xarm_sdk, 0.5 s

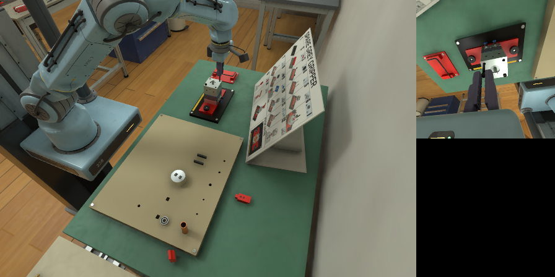R 471 367 123, 0 -1 -100, -1 -100 1, 7. Base. Camera 712 -303 602, -26 58 -77, 92 38 -2
arm.set_servo_cartesian([470.5, 367.3, 123.1, 179.5, -0.2, -0.5])
arm.set_gripper_position(84)
base.move(0.0, 0.0, 0.0)

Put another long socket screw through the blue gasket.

arm.set_servo_cartesian([470.0, 367.4, 92.3, 179.6, -0.3, -0.5])
arm.set_gripper_position(0)
base.move(0.0, -0.2, 0.0)
